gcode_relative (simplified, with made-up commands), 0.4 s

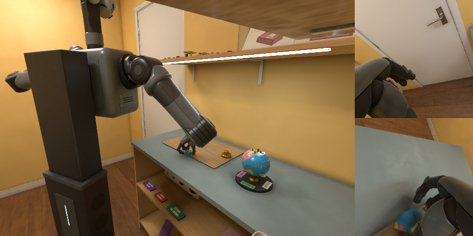R 434 -248 22, 25 -18 -95, -7 98 -21, 27, tips 17 20 124, 27 84 110, 6 44 74, -15 76 121. L 416 443 437, 0 -1 -100, -100 -1 0, 96, tips 17 13 122, 29 -106 123, 6 -107 125, -18 -107 121. Base. Camera -484 -598 495, 88 41 -25, 42 -91 -1

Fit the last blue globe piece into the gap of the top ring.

T1 G91 G1 X-1.7 Y1.6 Z-0.1 A0.0 B0.0 C0.0 S27.5
